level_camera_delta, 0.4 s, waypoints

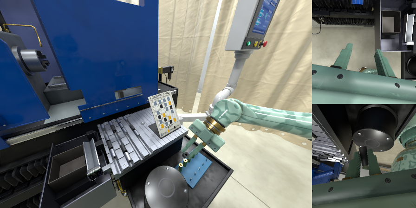R 117 344 253, -62 75 -23, 67 35 -66, 17. L -413 165 19, -20 87 46, 92 1 39, 50. Base. Head -23 29. Camera 543, 0 48 88, 100 0 0

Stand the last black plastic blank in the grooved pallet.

R440481499541463485483 L500500500500500500500
